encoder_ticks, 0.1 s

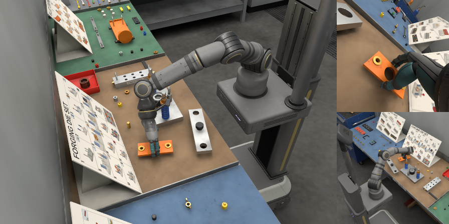R joints -33 50 -38 74 71 68 -100, 561 188 24, 0 0 -100, 23 97 0, 50, tips 13 7 105, 20 70 106, 5 70 105. Torso joints 520. Base. Camera 692 847 825, -20 -70 -69, -94 33 -5
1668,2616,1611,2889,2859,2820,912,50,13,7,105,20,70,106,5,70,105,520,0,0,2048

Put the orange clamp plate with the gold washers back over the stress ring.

1665,2601,1604,2885,2848,2832,927,35,14,33,101,19,58,105,5,57,103,520,0,0,2048
